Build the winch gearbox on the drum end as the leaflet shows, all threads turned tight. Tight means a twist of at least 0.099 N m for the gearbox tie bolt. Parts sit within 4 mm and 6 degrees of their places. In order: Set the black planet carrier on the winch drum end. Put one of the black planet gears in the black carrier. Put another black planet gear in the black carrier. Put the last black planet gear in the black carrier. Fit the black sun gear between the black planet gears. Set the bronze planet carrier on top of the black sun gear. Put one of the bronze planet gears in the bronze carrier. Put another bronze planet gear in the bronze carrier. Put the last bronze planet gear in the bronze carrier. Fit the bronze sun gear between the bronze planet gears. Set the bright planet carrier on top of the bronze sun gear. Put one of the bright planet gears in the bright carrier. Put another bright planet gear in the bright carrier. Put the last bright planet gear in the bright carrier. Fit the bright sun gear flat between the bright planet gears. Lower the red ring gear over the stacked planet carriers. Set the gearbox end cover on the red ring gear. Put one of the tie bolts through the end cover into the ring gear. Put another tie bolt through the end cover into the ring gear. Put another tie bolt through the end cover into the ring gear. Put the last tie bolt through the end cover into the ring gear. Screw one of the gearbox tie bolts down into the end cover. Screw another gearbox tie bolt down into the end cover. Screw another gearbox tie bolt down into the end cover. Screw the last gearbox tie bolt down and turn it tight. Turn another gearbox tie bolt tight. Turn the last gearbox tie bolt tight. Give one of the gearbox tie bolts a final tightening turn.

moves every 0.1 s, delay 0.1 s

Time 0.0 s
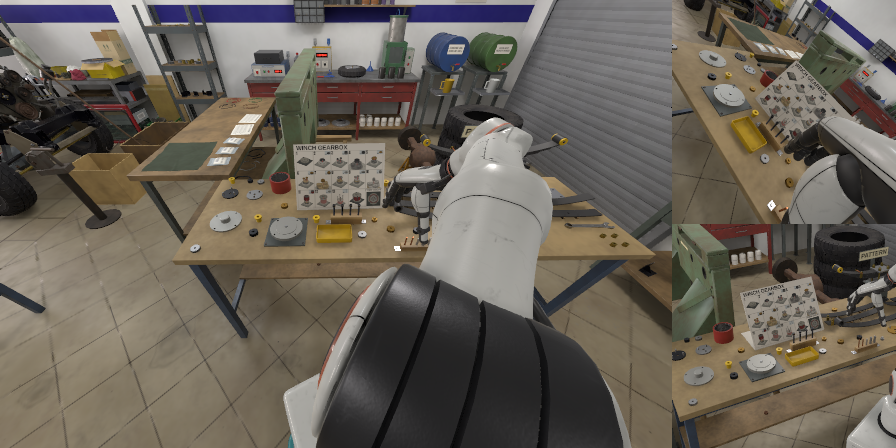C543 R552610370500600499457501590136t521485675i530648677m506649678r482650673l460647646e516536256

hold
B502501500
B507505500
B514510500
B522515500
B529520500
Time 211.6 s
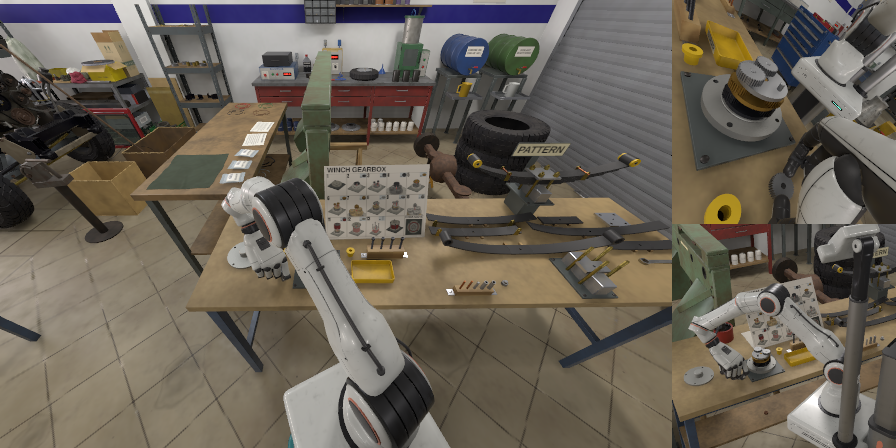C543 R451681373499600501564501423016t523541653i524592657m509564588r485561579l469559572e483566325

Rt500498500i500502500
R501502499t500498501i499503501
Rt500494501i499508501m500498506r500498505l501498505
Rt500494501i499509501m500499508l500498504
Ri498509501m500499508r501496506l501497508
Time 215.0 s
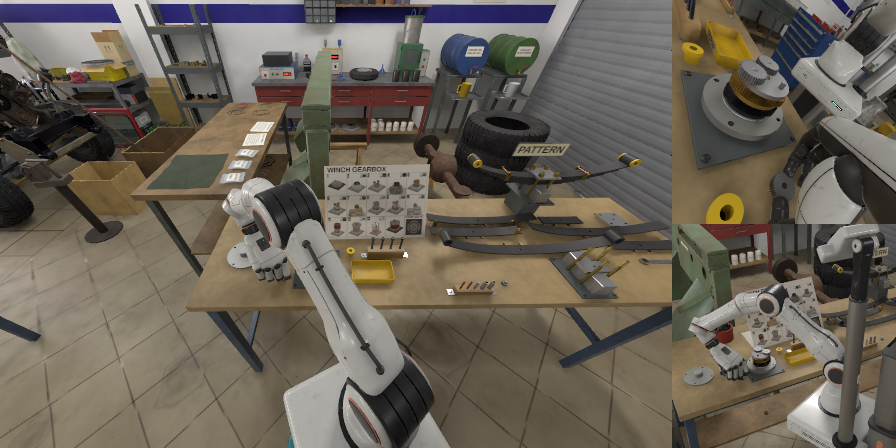C543 R451682373500600500564500423015t524540654i525590655m509562602r486557591l470556582e483567326

Rt502517494m500500496r500500496l501501496
Rm501500496r500500496
Rm501500496r500501496l500501497
Rm500500496r500501496l500501497
Rm500500496r500501496l500501497
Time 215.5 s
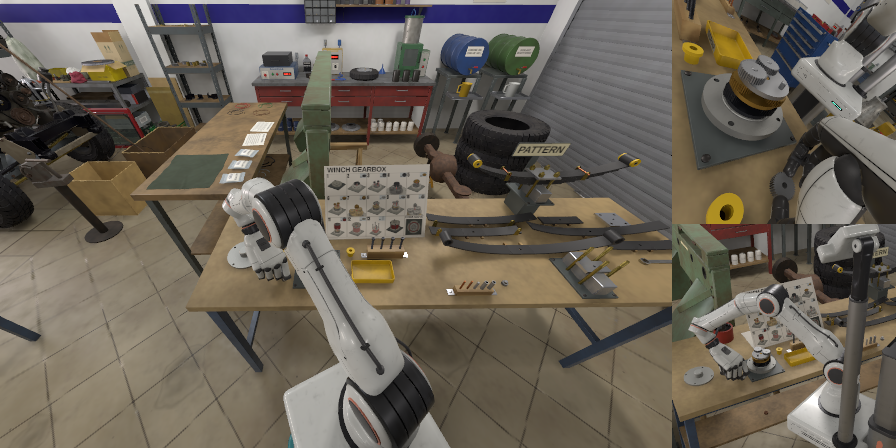C543 R451682374500600500564500423014t524540654i525590655m509562595r486557585l470558576e483567326

R501496500m500501496r499501497l500501497
R501486500
R505474499m500502498r499502498l500501498
R512465498
R522463498
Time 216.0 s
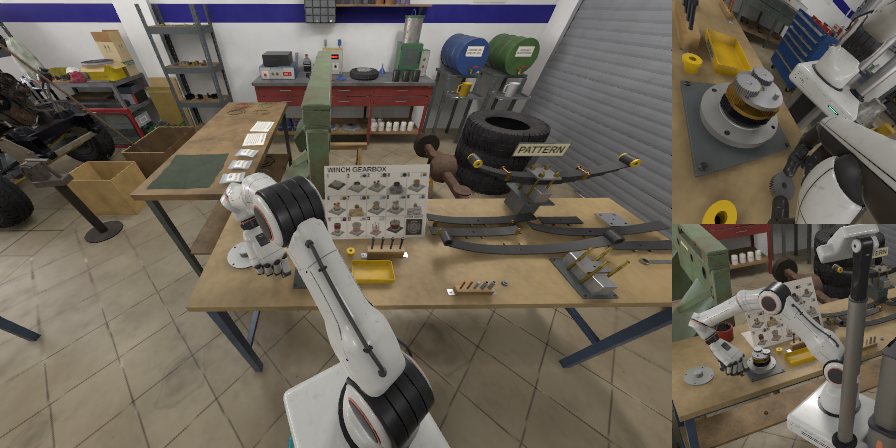C543 R452675373500600500564500423015t524540654i525590656m509564590r486559580l469559573e485565324

R531465498m500500499r500502499
R537468498499499499500
R539470498
R539472498
R539475497
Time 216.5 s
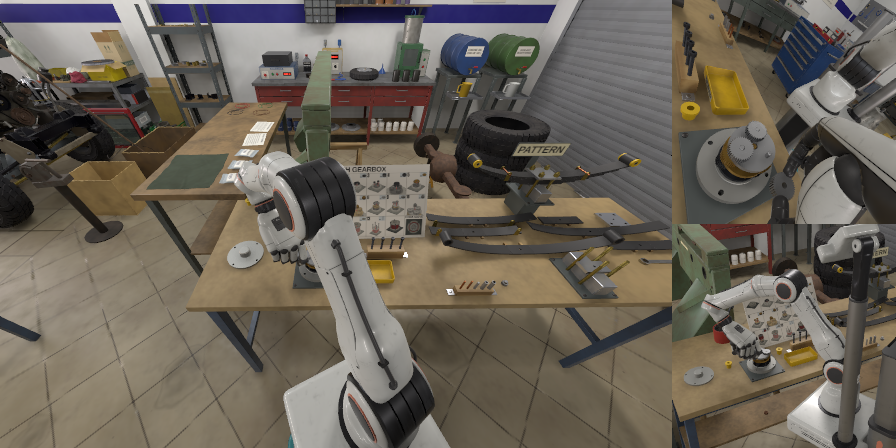C543 R469657373499600500565501424015t524540654i525590656m509564589r486561579l469560572e496552316

R532487497
R519505498
R508513500
R503508500
hold
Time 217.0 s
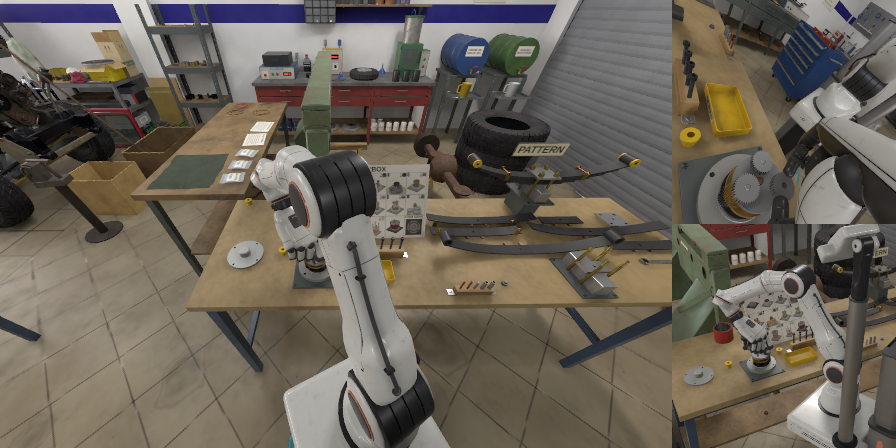C543 R480656372500600500565500424015t524540654i525590656m509564589r486561579l469560572e503547313

hold
hold
R501502499500499500500
R501506499
R501507499
R501505499
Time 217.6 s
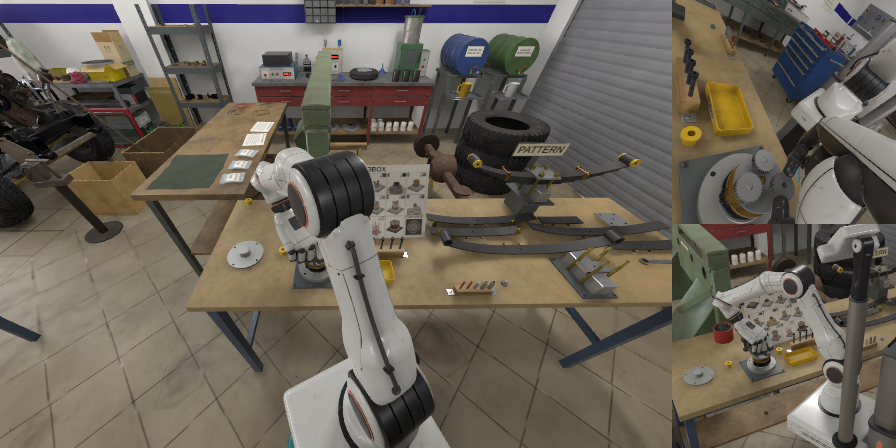C543 R480658372500600499565499424015t524540654i525590656m509564589r486561579l469560572e502548314

hold
hold
hold
R501502499
R501504499
R501503500
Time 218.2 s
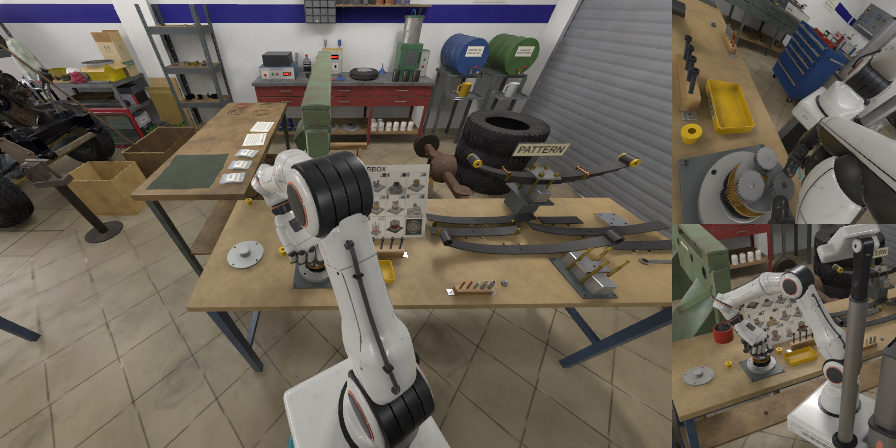C543 R480659372500600499565500424015t524540654i525590656m509564589r486561579l469560572e502548314

hold
R501499499
hold
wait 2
R501499501
R501499503
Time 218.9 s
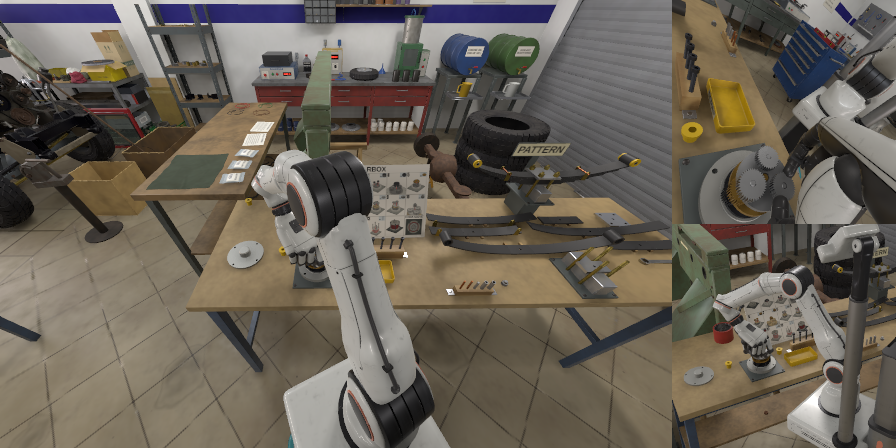C543 R480660372500600500566500424015t524540654i525590656m509564589r486561579l469560572e502549315

R501499504
R501499504
hold
hold
hold
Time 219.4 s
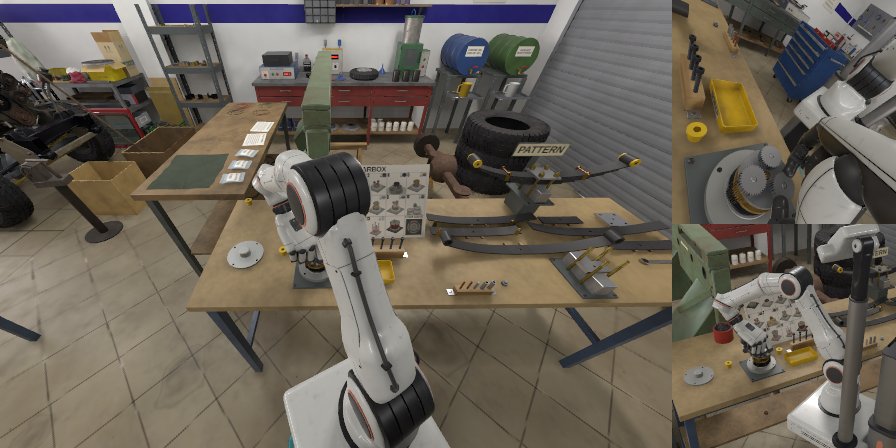C543 R480660374500600499565499424015t524540654i525590656m509564589r486561579l469560572e501550316

R501500500
R501502500
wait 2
Rt501512496i502487495
Rt500504499i500495499
Rt500499500i500501500
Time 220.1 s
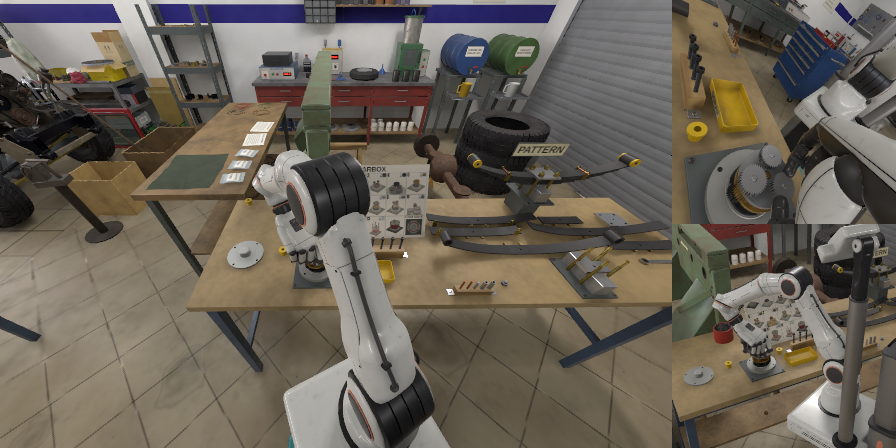C543 R480661374500600500565499424015t524540654i525590655m509564589r486561579l469560572e501550316

Rt500499500
Rt500499499i500502500
Rt500499499i500502500
Rt500499500
hold
Ri500501501
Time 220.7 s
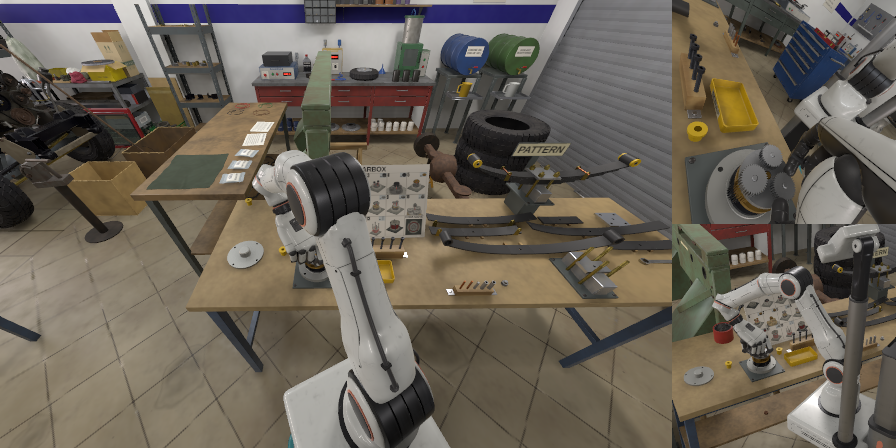C543 R480661374500600500565500424019t524537654i525592655m509564589r486561579l469560572e501550316

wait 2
R501488499r501500500l499500500
R504477499t501504501i499503502m499498517r500496515l501496513
R516473498t501507500i499502501
R531479496500499500500
R544489496500498500500t500499500i500499500
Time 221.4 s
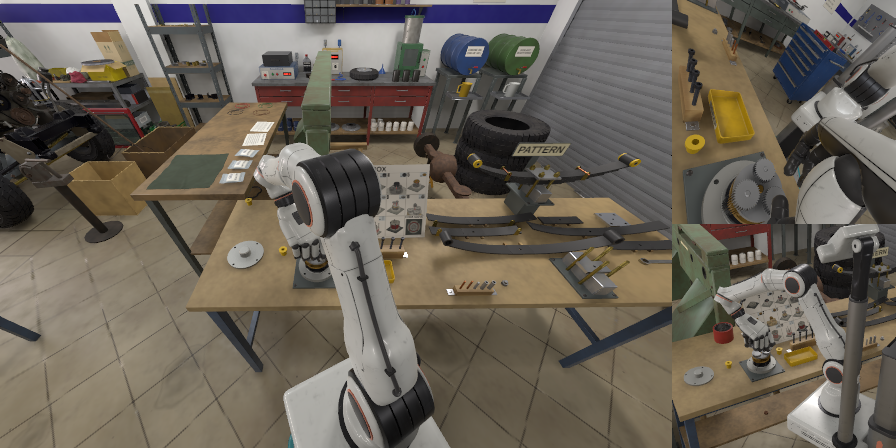C543 R485652373500600500566500425015t525542655i524595657m508561604r486557593l470555584e504547313

R551498495500498499500t499499499i500497499m500500499r500500499l501500499
R555503495500498499500t500499500i500498500m501500500r500500499l501500500
R554503494500498499500t500503500i500495500r500501500
R554503494500498499500t500501500i500498499r500500499l500500499
R555503495500498498500i500498500m499500501r500500501l500500501
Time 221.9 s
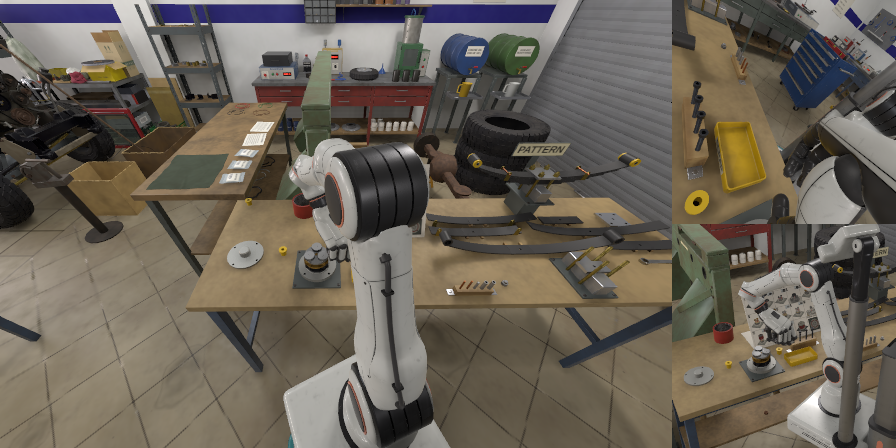C543 R512652371499600500569501428012t524543654i524591657m509561605r486557594l470555584e515541305

R554503495499498498500t500499500i500499500m499500500r500499500l500500501
R553503495499498498500t500502499i500497499m500500498r500500498l500500499
R554503494500498498500t500499500i500499500m500501500r500501500l501500500
R554502494500498499500t500502500i500498500m500501500r500500499l500500499
R555502495500498499500t500501501i500500501m500500502r500500501l500500501
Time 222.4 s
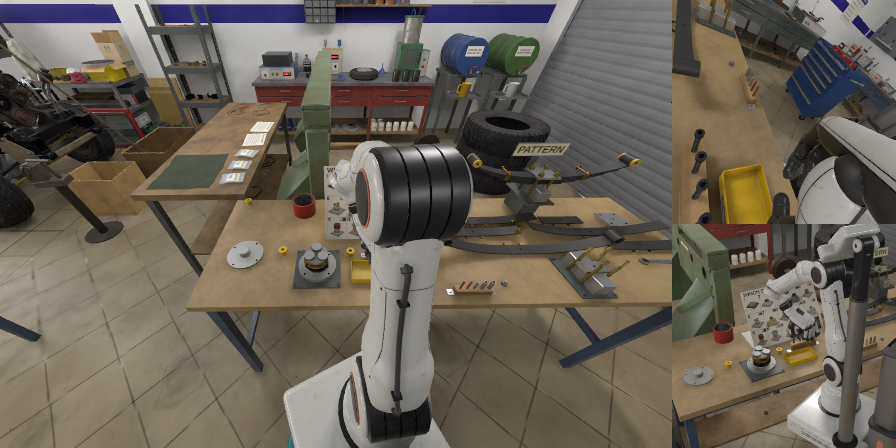C543 R541653369499600500572501430011t524543654i525590656m509562604r486557593l470555584e523538299

R553503495500498498500t500501500i500498499m500500501l500500499
R553503495500498498500t500500501i500499500l500500501
R553503495500498498500
R554503495500498498500
R553503495501498498500
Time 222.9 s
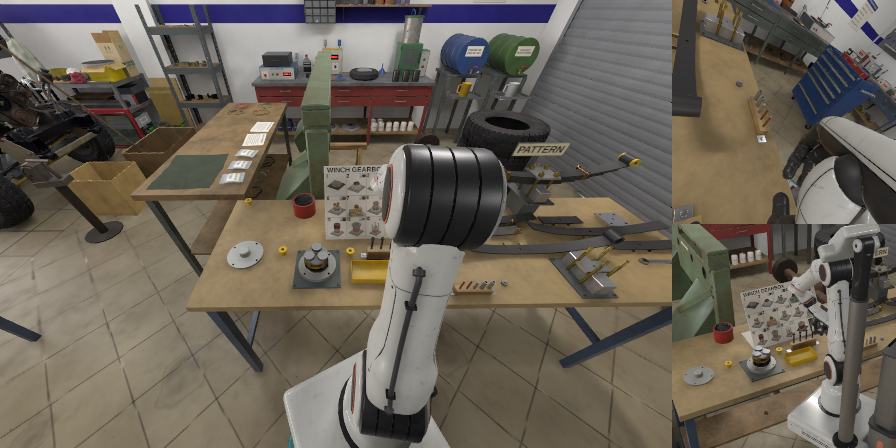C543 R570655367498600500575501433010t524544655i525589657m509561605r486557593l469555585e530537297

R553503495501498498500l501500500
R553502494500498498500
R553502495500498498500
R554503495500498498500
R553503495500498498500
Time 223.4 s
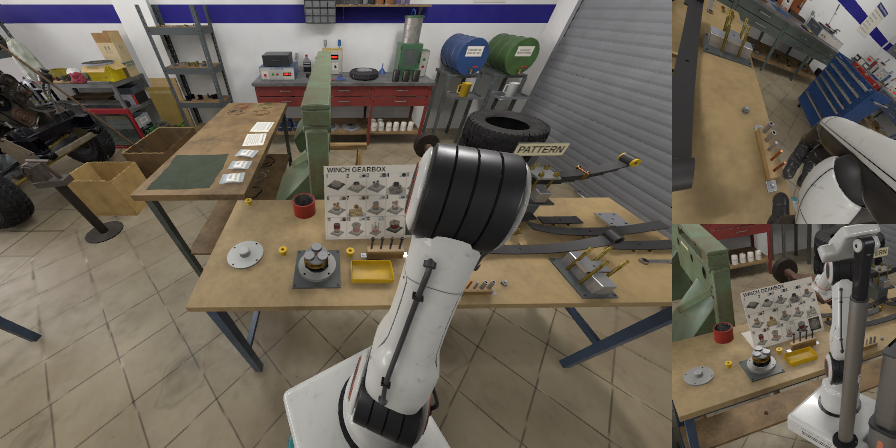C543 R599657364498600500577502436010t524544655i525589657m509561605r486557593l470555585e537538299

R553503495500498498500
R554503495501498498500
R554503495501498498500
R554502495500498498500
R553503495500497498500
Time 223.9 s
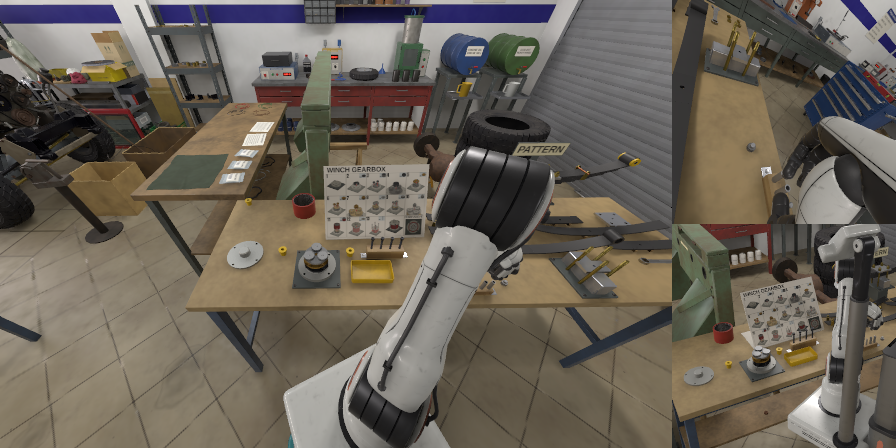C543 R628659362498600500580502440010t524544655i525589657m509561605r486557593l470555585e547542303

R551506495
R546510495500498498500
R531517497
R514520499
R504513500
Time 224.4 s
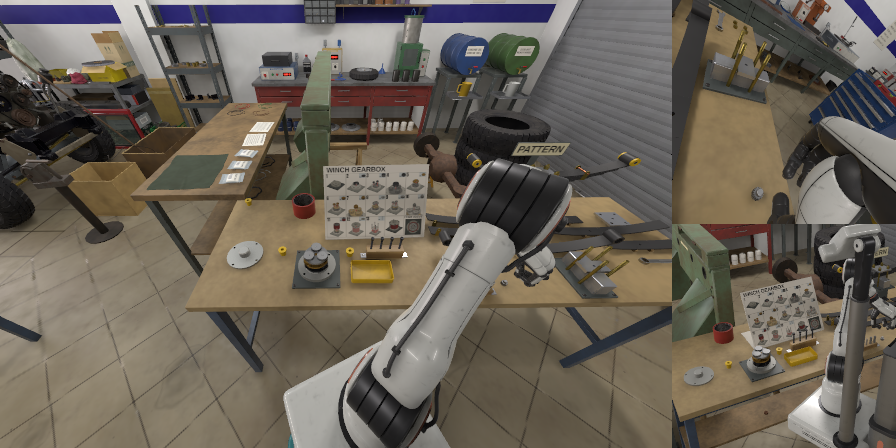C543 R650665360498600499582501442010t524544655i525589657m509561605r486557593l470555585e559549308

hold
hold
hold
R499500499
hold
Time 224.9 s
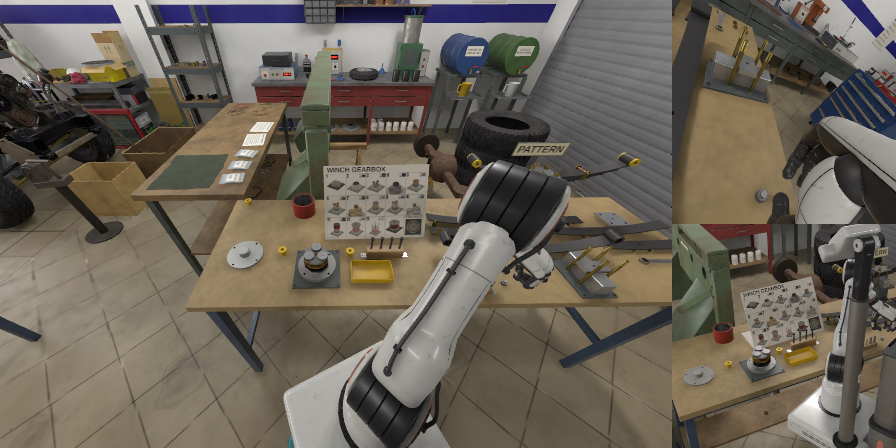C543 R651668360500600500582500442010t524544655i525589657m509561605r486557593l470555585e561550309

R500505501
R501514503
R502521504
R502523503
R501519501
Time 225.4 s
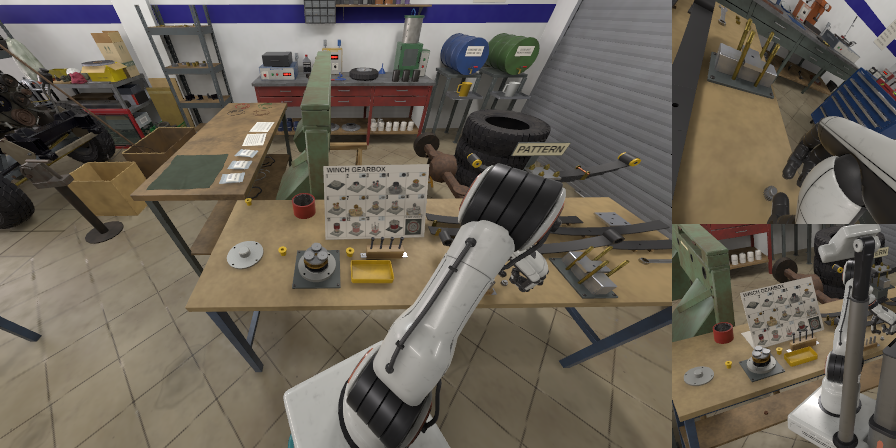C543 R652675361499600500582500442010t524544655i525589657m509561605r486557593l470555585e563552312

R499514500
R499508500
R499502500
hold
hold
hold
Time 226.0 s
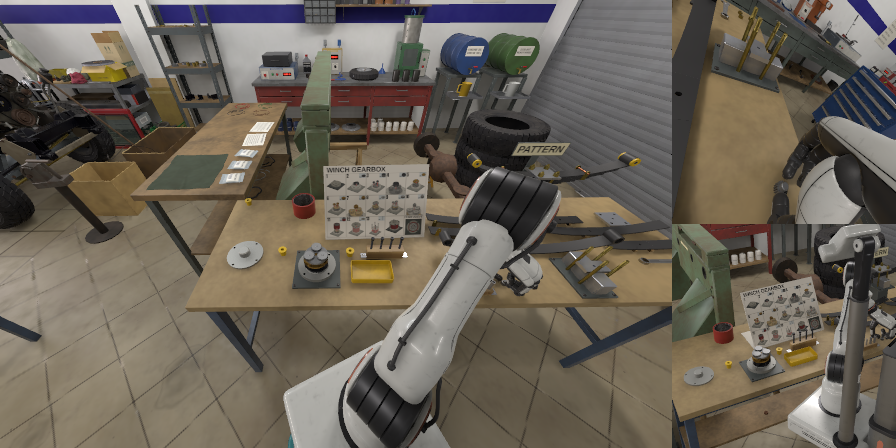C543 R652680362500600500582500442010t524544655i525589657m509561605r486557593l470555585e565555315

hold
hold
R498499499
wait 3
Rt500505500i501495500
hold
Ri501495500
Rt500503500i500495500
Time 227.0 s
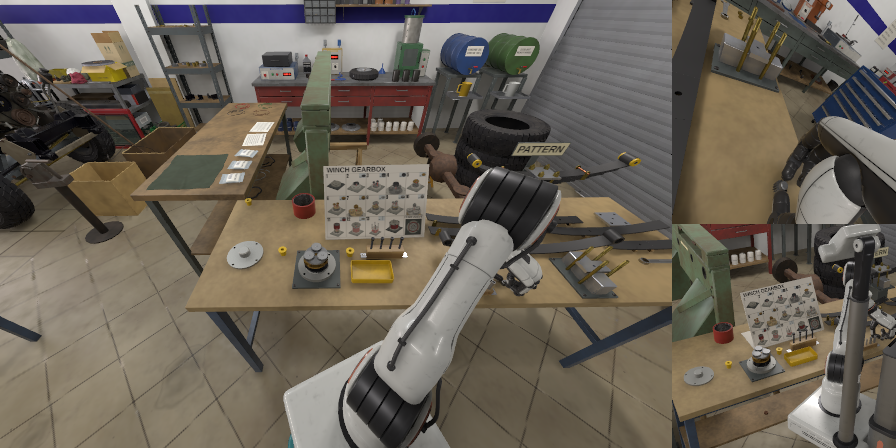C543 R652680361500600500582500442004t525548655i526585657m509562605r486557593l470555585e565555314

Ri500495500
Rt500503500i500495500
Rt500500499i500498499
Rt501502498i501497498m500500498r500500498l500500498
Rt501503497i501497497m500500495r500500496l500500496
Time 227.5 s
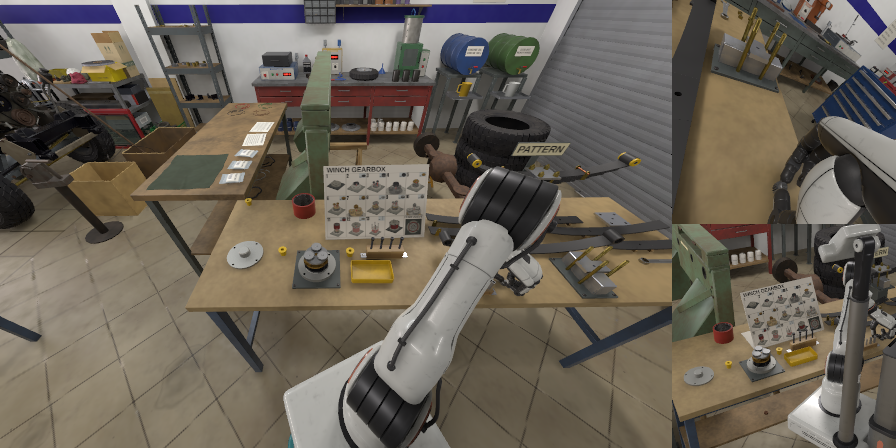C543 R652680361500600500582500442000t524550656i526581658m509562605r486557593l470555585e565555314

Rt500505498i500496498r500500496
Ri500495498m500500495r500500496l501501496
Rt500506498m500500496r500500496l501501496
Rt501507497i501494497m500500496r500501496
R499493500m500500496r500501496l500501497
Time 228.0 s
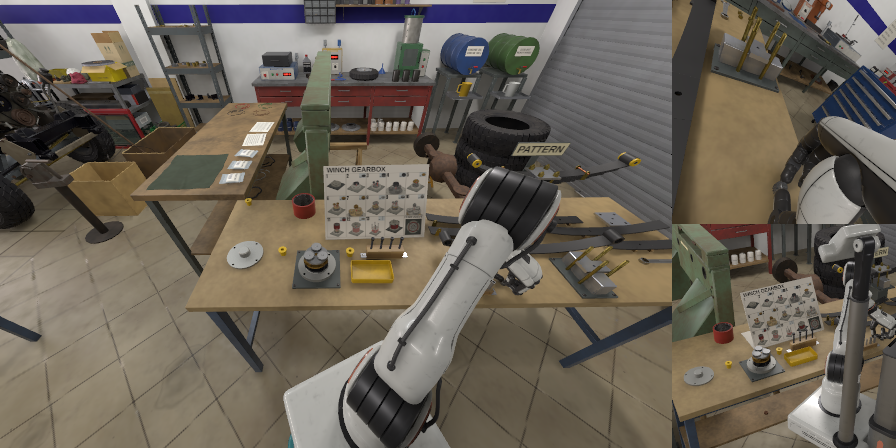C543 R652680361500600500582500442001t524549655i526581657m509562598r486557587l470556579e565555314

R499482500m500500496r500501496l500501497
R497468500m500500496r499501496l500501497
R492458500500499500500m500501496l500501497
R479460501500497500500m500501497r499502498
R462472503500496500500
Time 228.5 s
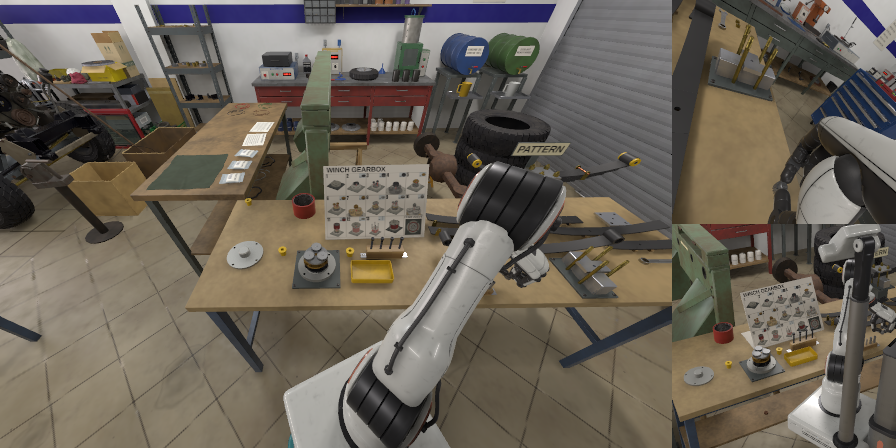C543 R650668362500600500582500443001t524549655i526581657m509562592r486558582l469558574e561550310

R451484505500495500500m500501498r500502498l500501499
R447491505500495501500
R445495505500494501500
R446496505500494501500
R446495505499494501500
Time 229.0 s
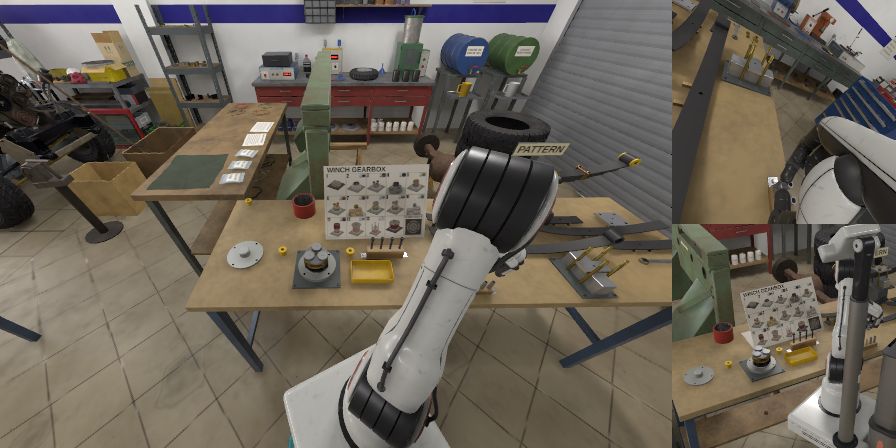C543 R626659364501600501587500451001t524549655i526581657m509564589r486560579l469559572e545541301

R446495505499494502500
R446496505500494502500
R446496505500494502500
R445496504500494502500
R446496505500494502500
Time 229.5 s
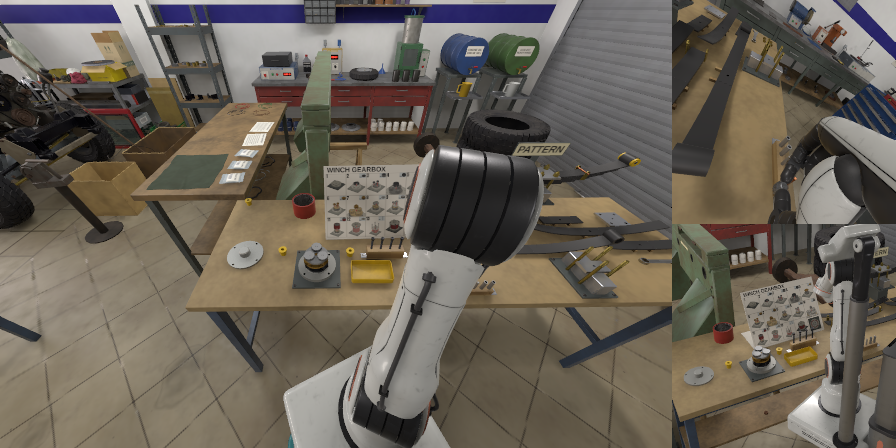C543 R600656367501600501592499460001t524549655i526581657m509564589r486560579l469559572e534536293

R446495505500495502500
R446495505499494502500
R446496504499494502500
R446496505500494502500
R447496505500494502500
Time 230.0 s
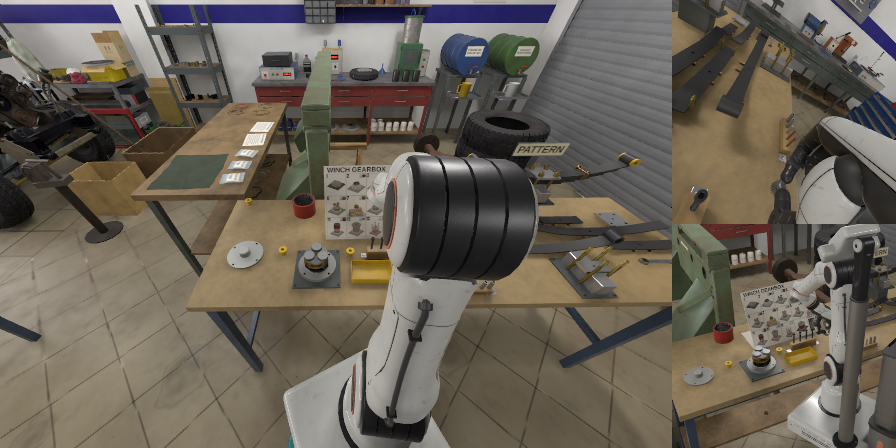C543 R568653369501600500596499471001t524550655i526580657m509564589r486560579l469559572e528535286

R446496505500494502500
R446496505500494502500
R446496505499494502500
R447496505499494502500
R447495505500494502500
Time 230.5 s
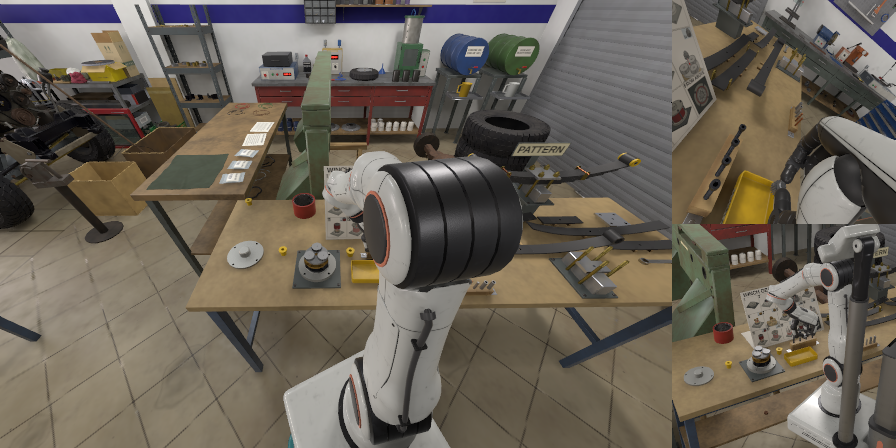C543 R539651372501600501598499482001t524550655i526580657m509564589r486560579l469559572e524535286

R447495505500494502500
R446495505499494502500
R447496505499494502500
R447496505500494502500
R447498505500494502500
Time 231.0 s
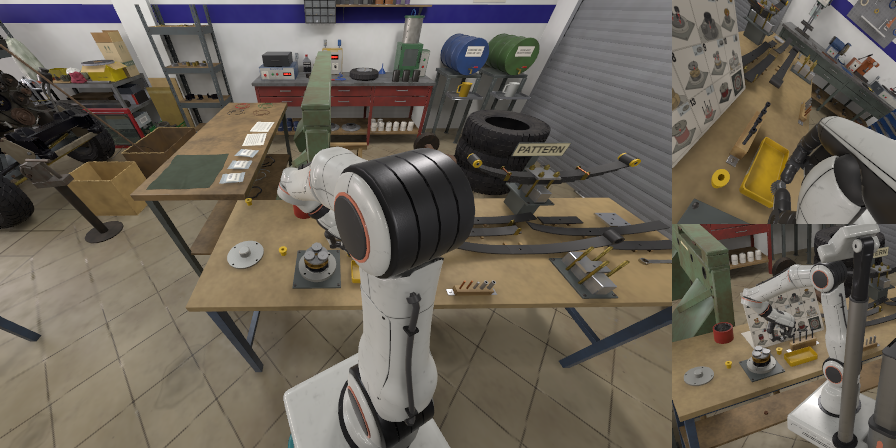C543 R510648375501600500600499492001t524550655i526580656m509564589r486560579l469559572e517536290

R449501505500494502500
R459508504500495502500
R476517502
R491517501
R498509500
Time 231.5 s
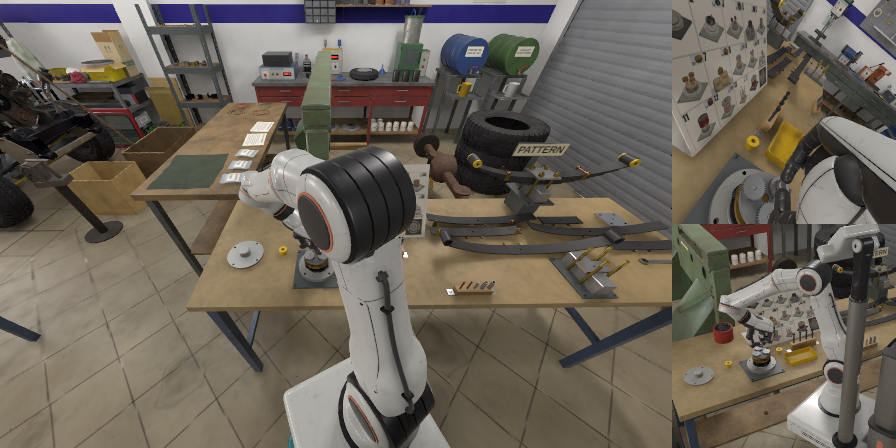C543 R487651377501600500600499501001t524550655i526580656m509564589r486560579l469559572e508539297

hold
Rt501505498i501495498r500501500
Rt501504499i501497499m500500501
Rt501503499m500500503r500500502l501499502
Rm500499504r500499503l501499503
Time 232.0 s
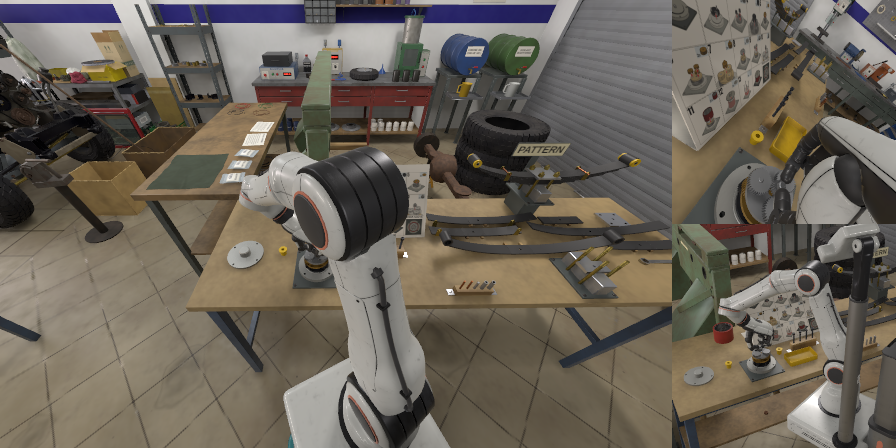C543 R487654377500600500600500501001t525550655i526580657m509564589r486561580l469559572e508540298

R502499500m500499504r500499503l501499503
Rr500499502l501499502
hold
hold
R502503500
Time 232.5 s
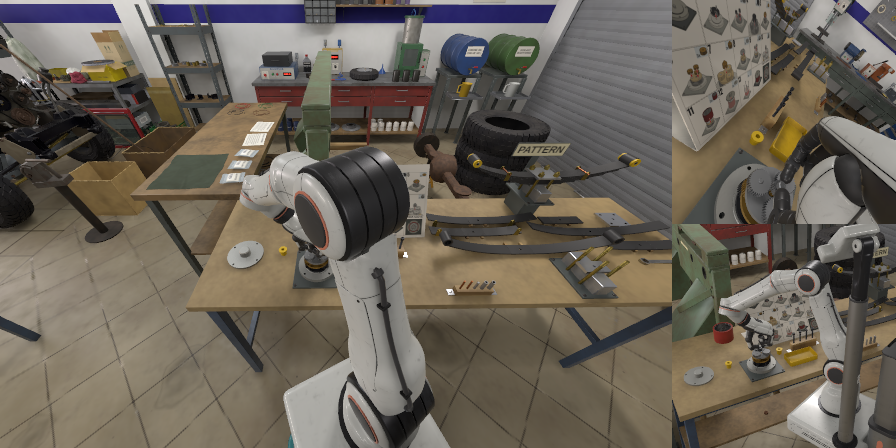C543 R487654377500600500600500501000t525550655i526581657m509563594r486559584l470558576e508540298

R502507500500499500500
R501508500
R500505499
R501503499
Rm500500501
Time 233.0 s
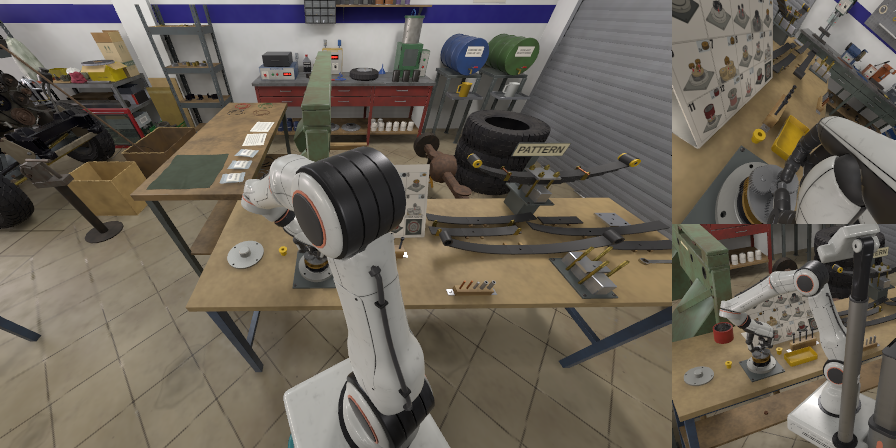C543 R487657377500600500600500502000t525550655i526581657m509563594r486559584l470558576e507540299

Rt500504498i500496498m500500499r499500499l500500499
Ri500495498m500501498r499501498l500501498
Rt501506498m500501497r500501497
R501502500i501494497m500501497r500501497l500501498
R501504500t501506497r500501498
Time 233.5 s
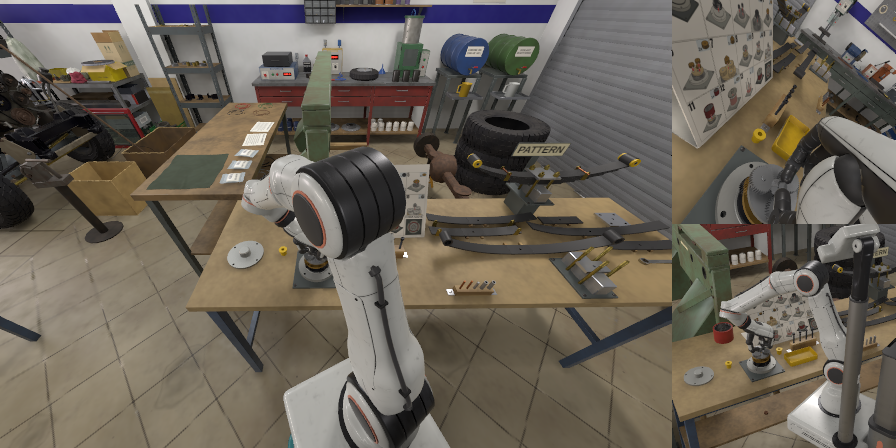C543 R487657377500600500600500502001t524550655i526580657m509564592r486560581l469559574e507540299

R501504500m500500498l500501499
hold
R500501501
hold
Rt502505498i501496498
Rt500502500i500498500
